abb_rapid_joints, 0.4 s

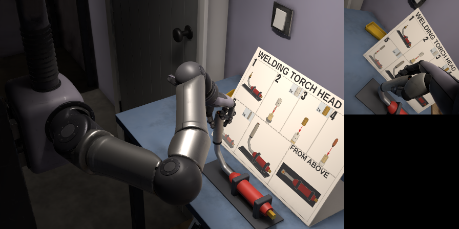R joints 123 74 77 132 78 79 -120, 430 -175 163, 0 0 -100, 100 0 0, 17, tips 13 24 104, 20 53 106, 4 54 105, -9 34 50. Torso joints 765. Base. Camera -160 -968 894, 40 71 -58, 87 -50 -1
MoveAbsJ [123.1,73.7,77.3,132.5,78.0,78.7,-119.9], vmax, fine, tool0;
g_MoveTo 16.8;
Set_thumb [13.1,24.3,104.1];
Set_index [20.3,52.9,105.5];
Set_middle [4.4,54.5,105.0];
Set_ring [-8.6,33.7,50.0];
Set_torso [765.1];
Set_base [0.0,0.0,0.0];

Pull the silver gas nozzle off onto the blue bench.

MoveAbsJ [124.0,73.4,78.0,132.0,79.2,79.5,-120.3], vmax, fine, tool0;
g_MoveTo 1.2;
Set_thumb [16.0,53.4,91.2];
Set_index [17.3,36.9,99.5];
Set_middle [4.4,40.5,98.1];
Set_ring [-8.6,35.5,46.7];
Set_base [0.0,0.1,0.0];
